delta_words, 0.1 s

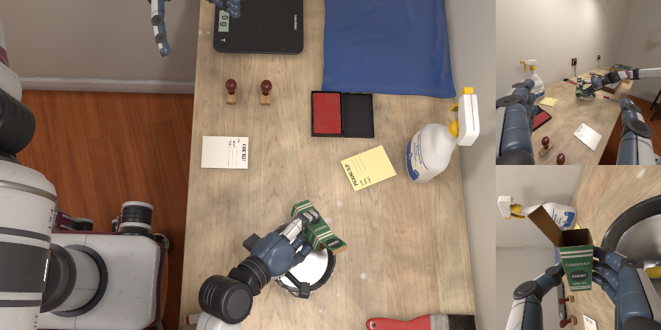R 123 910 139, 68 40 61, -12 88 -45, 32, tips 0 -25 145, 23 25 147, 0 25 147, -23 25 147. L -86 715 466, 59 7 -81, -81 2 -59, 126, tips 0 76 145, 23 -74 147, 0 -74 147, -23 -74 147. Camera 1885, 0 96 28, 100 0 0

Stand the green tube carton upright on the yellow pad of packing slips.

R right 17 up 6 away 16 tipnear 6 ccw 3 tipright 6 close 15t500508498i500496499m500496499r500495499 L right 0
